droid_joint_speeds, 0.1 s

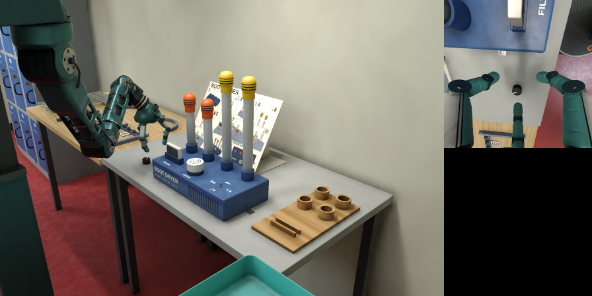R joints -33 27 97 -41 -101 -128, 507 179 108, 6 -3 -100, -81 58 -7, 75, tips 0 -46 152, 40 23 152, -40 23 153. Torso joints 611. Base. Camera -362 -926 676, 69 60 -39, 65 -76 -1

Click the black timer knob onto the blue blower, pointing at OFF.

[-0.18, 0.20, -0.87, 0.12, 0.45, 0.36, 0.49, 0.000, 0.000, 0.000, 0.000, 0.000, 0.000, 0.000, 0.000, 0.000, 0.000, 0.000, 0.000, 0.00]
